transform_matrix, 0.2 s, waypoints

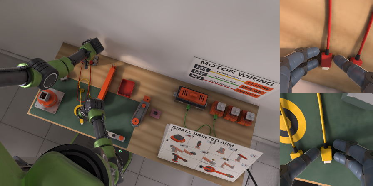R 229 62 20, -3 -2 -100, 59 -81 0, 23, tips 0 -20 145, 12 20 146, -12 19 146. L 510 257 20, 4 3 -100, -49 87 1, 23, tips 0 21 145, 12 -20 146, -12 -20 147. Base. Camera 188 -302 1285, 24 15 -96, 52 -85 -1
right matrix: 0.806 0.592 -0.029 0.229 0.591 -0.806 -0.024 0.062 -0.037 0.002 -0.999 0.020; gripper: 0.023; thumb: 0.000 -0.020 0.145; index: 0.012 0.020 0.146; middle: -0.012 0.019 0.146
left matrix: -0.871 -0.489 0.039 0.510 -0.488 0.872 0.028 0.257 -0.048 0.006 -0.999 0.020; gripper: 0.023; thumb: 0.000 0.021 0.145; index: 0.012 -0.020 0.146; middle: -0.012 -0.020 0.147
base: 0.000 0.000 0.000

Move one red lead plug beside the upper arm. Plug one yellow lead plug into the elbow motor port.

right matrix: 0.806 0.591 -0.028 0.228 0.591 -0.806 -0.022 0.063 -0.036 0.002 -0.999 0.014; gripper: 0.024; thumb: 0.000 -0.021 0.146; index: 0.012 0.020 0.147; middle: -0.012 0.020 0.147
left matrix: -0.871 -0.489 0.040 0.510 -0.488 0.872 0.028 0.258 -0.048 0.005 -0.999 0.015; gripper: 0.025; index: 0.012 -0.020 0.147
